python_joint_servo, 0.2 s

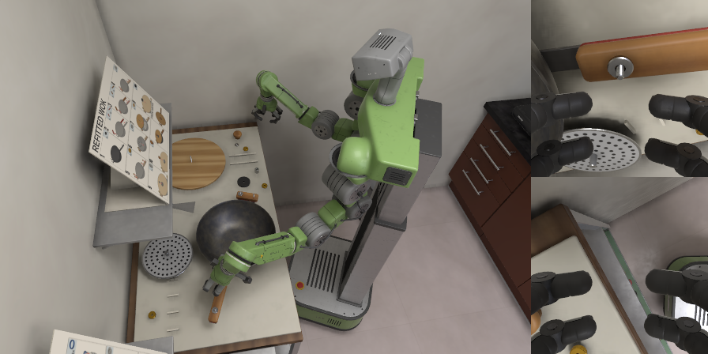R joints 14 -17 88 46 52 -150 -137, 484 -335 118, 2 -16 -99, -100 -1 -1, 35, tips 18 -25 131, 18 25 130, -18 26 131, -18 -25 130. L joints 51 -23 83 59 67 -132 -89, 422 488 120, 39 -3 -92, 7 100 0, 37, tips 18 27 130, 18 -26 131, -18 -27 131, -18 27 131. Torso joints 676. Base. Camera 133 952 1327, 16 -61 -78, -96 -29 2
right.servo_j([0.239, -0.293, 1.532, 0.801, 0.907, -2.614, -2.383])
right.gripper.move(0.035)
right.move_thumb(0.018, -0.025, 0.131)
right.move_index(0.018, 0.025, 0.130)
right.move_middle(-0.018, 0.026, 0.131)
right.move_ring(-0.018, -0.025, 0.130)
left.servo_j([0.884, -0.395, 1.447, 1.027, 1.174, -2.297, -1.555])
left.gripper.move(0.037)
left.move_thumb(0.018, 0.027, 0.130)
left.move_index(0.018, -0.026, 0.131)
left.move_middle(-0.018, -0.027, 0.131)
left.move_ring(-0.018, 0.027, 0.131)
torso.move(0.676)
base.move(0.000, 0.000, 0.000)

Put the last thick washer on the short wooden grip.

right.servo_j([0.229, -0.241, 1.573, 0.652, 0.916, -2.568, -2.115])
right.gripper.move(0.034)
right.move_middle(-0.018, 0.025, 0.130)
left.move_middle(-0.018, -0.026, 0.131)
left.move_ring(-0.018, 0.026, 0.131)
